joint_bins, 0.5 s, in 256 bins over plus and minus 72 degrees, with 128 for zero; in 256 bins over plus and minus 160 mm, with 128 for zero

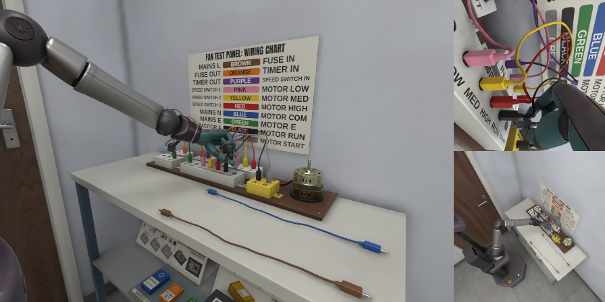R joints -21 34 -28 93 -82 24 62, 674 -134 86, 14 -72 -68, 98 0 20, 1, tips 10 35 124, 16 56 126, 6 45 63, -10 43 56, -22 42 51. Torso joints 536. Base. Camera 107 -543 302, 77 59 -25, 60 -80 0

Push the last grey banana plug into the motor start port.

129 130 129 129 123 128 134 0 128 129 127 129 127 128 128 128 128 128 128 128 128 128 128 128 128 128 128
